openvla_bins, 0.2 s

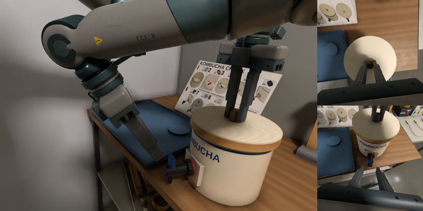R -12 93 405, 47 76 45, 29 35 -89, 45. L 189 23 445, -6 94 35, 61 31 -73, 22. Base. Camera 355, 6 -94 -35

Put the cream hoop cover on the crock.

128 128 128 128 128 128 90 128 128 128 128 128 128 84 128 128 128
